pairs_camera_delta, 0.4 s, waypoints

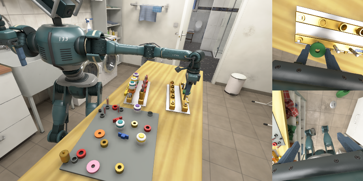R -521 -119 574, -6 85 52, -100 -8 1, 110. L 302 2 832, -6 85 53, 23 -50 83, 44. Base. Camera 1383, 6 -85 -52

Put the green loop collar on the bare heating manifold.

R: position x=+0 y=+0 z=+0 | L: position x=-2 y=+13 z=+8 rotation rx=+0.0 ry=+0.0 rz=+0.0 grip=-10 | base forward=+0 left=+0 turn_left=+0.0
